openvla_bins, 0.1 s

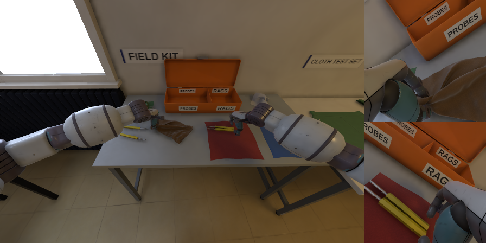R 321 45 820, 0 70 71, -4 -71 70, 25, tips 24 27 133, 25 89 135, 8 54 93. L -168 33 813, 0 71 70, 0 70 -71, 0, tips 22 -52 152, 31 -71 154, 6 -66 152. Base. Head 0 45. Camera 1447, 0 -71 -71

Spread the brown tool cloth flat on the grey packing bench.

125 122 122 128 128 128 57 128 127 127 128 130 127 128 128 128 128 128 128 128 128 128 0 128 128 128 128 128 128 128 128 128 128 128 128 128 128
